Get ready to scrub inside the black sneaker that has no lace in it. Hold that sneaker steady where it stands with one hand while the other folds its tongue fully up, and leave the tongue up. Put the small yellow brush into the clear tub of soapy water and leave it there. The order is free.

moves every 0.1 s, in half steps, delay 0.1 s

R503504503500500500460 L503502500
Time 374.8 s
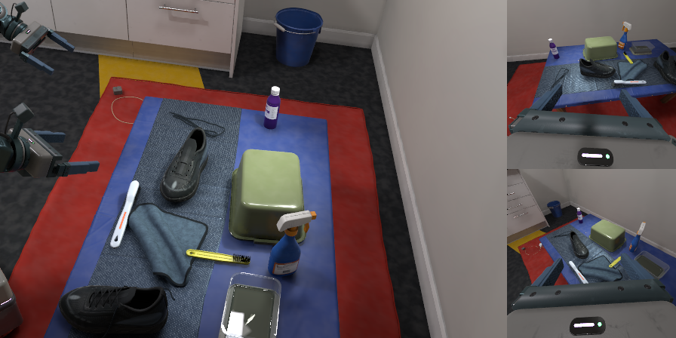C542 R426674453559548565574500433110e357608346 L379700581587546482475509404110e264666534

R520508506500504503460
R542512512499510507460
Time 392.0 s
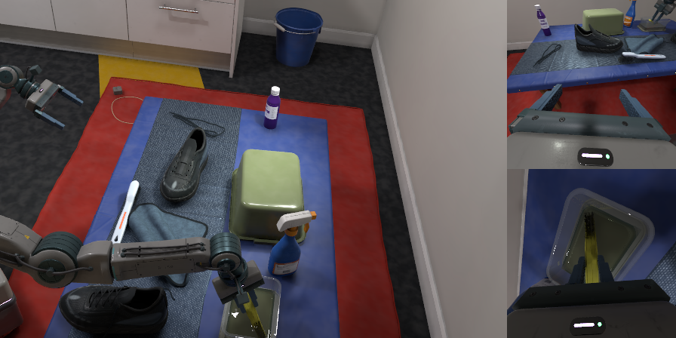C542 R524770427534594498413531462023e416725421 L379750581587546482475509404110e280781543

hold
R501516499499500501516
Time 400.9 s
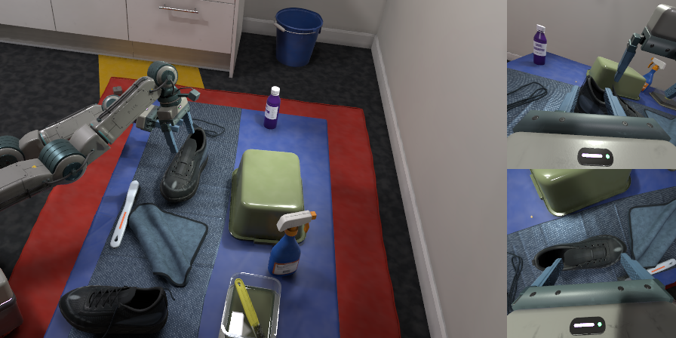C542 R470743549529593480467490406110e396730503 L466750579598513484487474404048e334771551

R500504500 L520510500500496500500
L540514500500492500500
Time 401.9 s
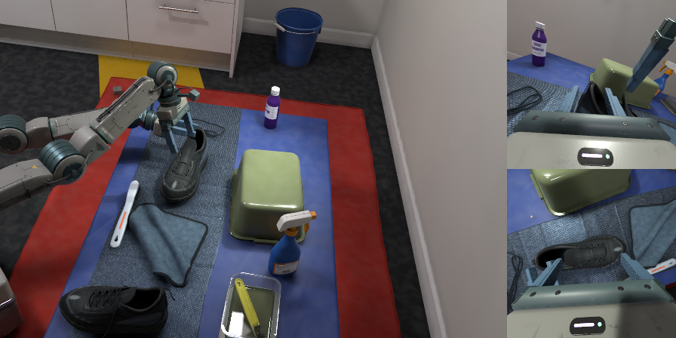C542 R470743550529593480467490406110e396730503 L479754578599512489493474404048e340752554

hold
L504506501500500500496
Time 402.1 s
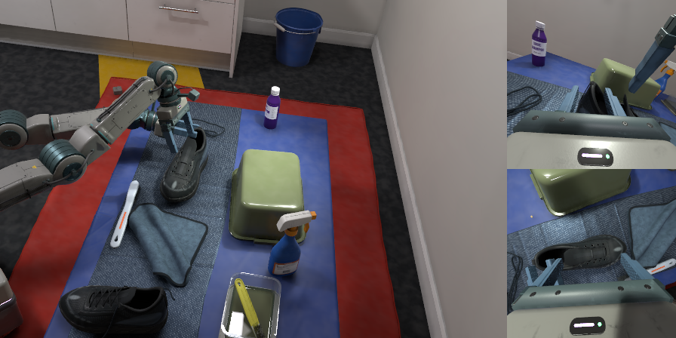C542 R470743549529593480467490406110e396730503 L480754578599512490493474404048e341748554

L504504501
hold
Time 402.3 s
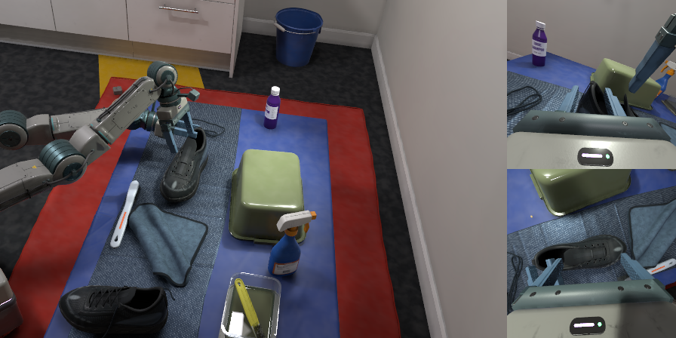C542 R470743550529593480467490406110e396730503 L480754578599512490493474404048e341748554

hold
hold
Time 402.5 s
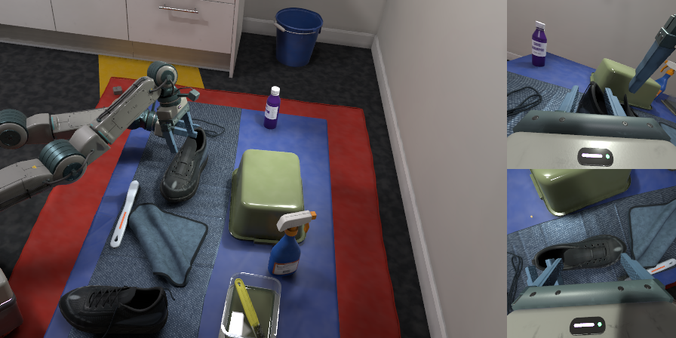C542 R470743549529593480467490406110e396730503 L480754578599512490493474404045e341747554

L504504501500500500496
hold
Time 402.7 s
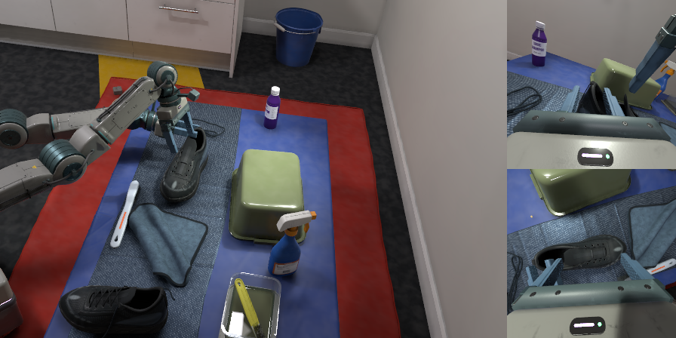C542 R470743549529593480467490406110e396730503 L480754578599512490493474404040e341747554

L504504501500500500496
hold
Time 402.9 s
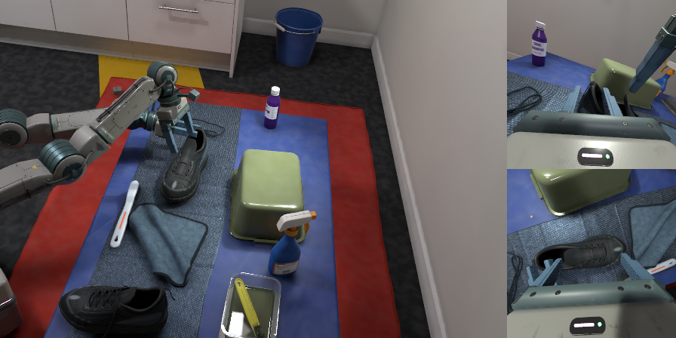C542 R470743549529593480467490406110e396730503 L480754578599512490493474404036e341747555

L503504500500500500496
hold
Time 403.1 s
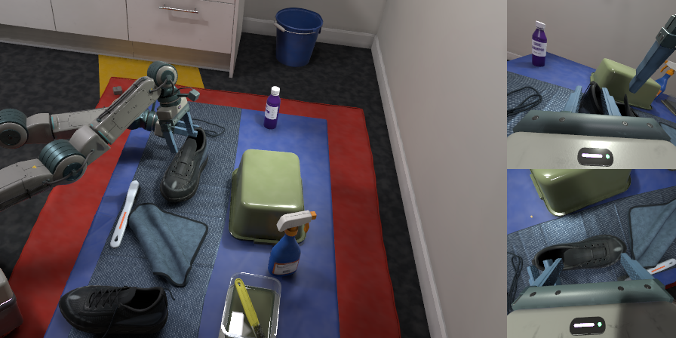C542 R470743549529593480467490406110e396730503 L480754578599512490493474404032e341747555

L504504499500500500496
hold
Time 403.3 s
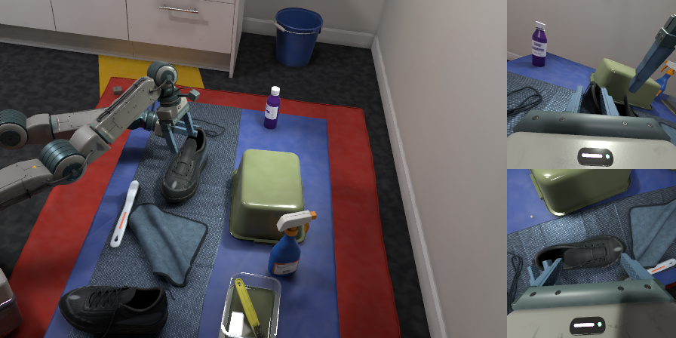C542 R470743549529593480467490406110e396730503 L480754578599512490493474404028e341748554

L506504500500500500496
hold
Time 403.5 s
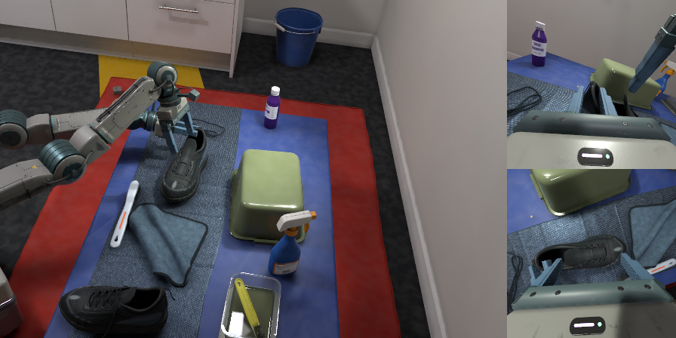C542 R470743549529593480467490406110e396730503 L480754578599512490493474404025e341748554

L503504500501500501496
L503504500
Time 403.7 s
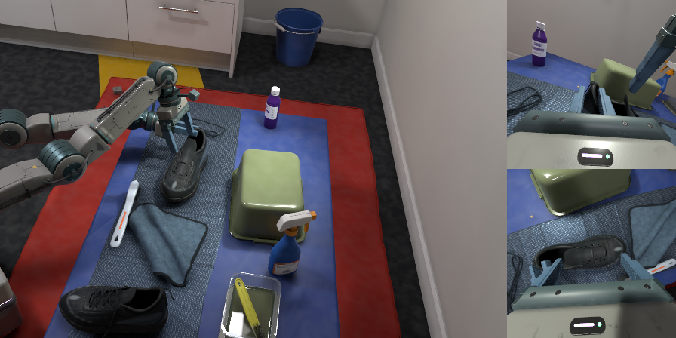C542 R470743550529593480467490406110e396730503 L480754578599512490493474404021e341747555

L503504500500500500496
hold
